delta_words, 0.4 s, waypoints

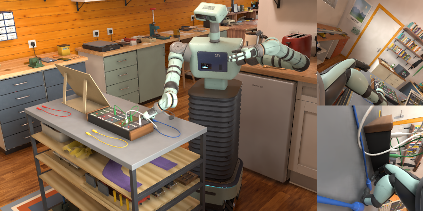R -102 746 1721, -31 76 56, -89 -2 -46, 12, tips 14 22 90, 14 57 92, 5 37 62. L 342 368 1639, -91 18 38, 36 -13 92, 81, tips 13 10 103, 18 -89 104, 3 -89 105. Base. Camera 748, -1 35 94, 100 4 0

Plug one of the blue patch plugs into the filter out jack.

R left 1 up 2 near 3 tipaway 0 close 7t501504501i501495500m500500500 L left 1 near 1 B500500500
